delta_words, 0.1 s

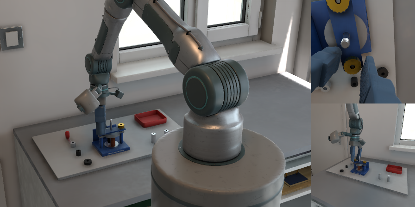R -184 872 1613, 1 99 -13, 4 -13 -99, 32. Base. Camera 977, 1 43 90, 100 -1 0

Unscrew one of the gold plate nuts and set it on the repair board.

R left 5 away 3 cw 22 B500500500
